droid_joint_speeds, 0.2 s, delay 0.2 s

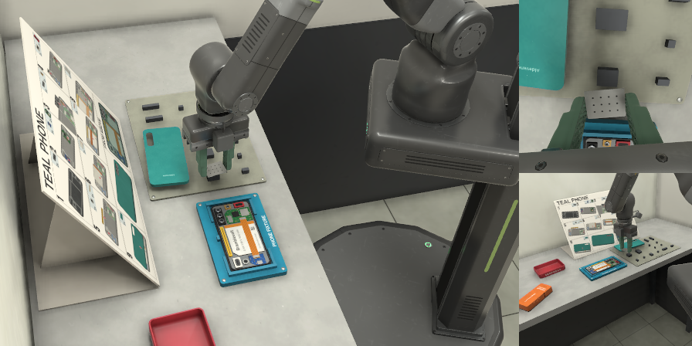R joints -37 49 99 0 32 -85, 450 214 49, 0 0 -100, -84 -54 0, 39. Torso joints 507. Camera 285 1229 1060, 6 -71 -71, -99 -14 6

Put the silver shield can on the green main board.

[-0.40, 0.02, 0.00, 0.03, -0.04, 0.65, 0.67, 0.000]
